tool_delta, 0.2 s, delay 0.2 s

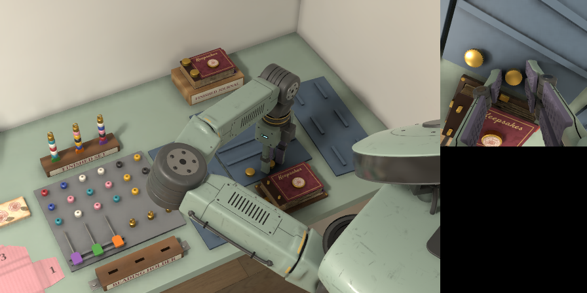R 142 1301 1135, 0 100 0, 55 1 83, 32. Base. Camera 1328, 1 74 67, 100 -2 0

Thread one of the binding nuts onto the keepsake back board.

R500500500500500500483 B500500500
